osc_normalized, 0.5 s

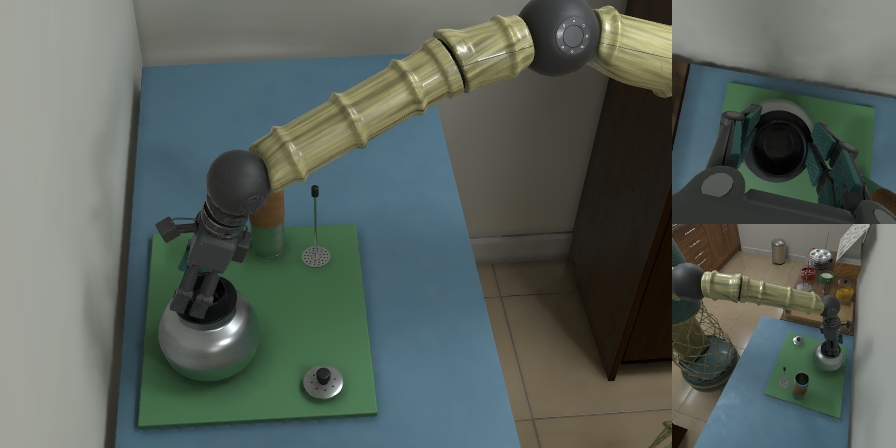R 1051 89 165, 36 1 -93, 5 -100 0, 66. Camera 740 1063 1317, 7 -70 -71, -99 -10 0

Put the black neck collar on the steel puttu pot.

[0.002, -0.005, -0.005, 0.000, 0.000, 0.000, -0.50]
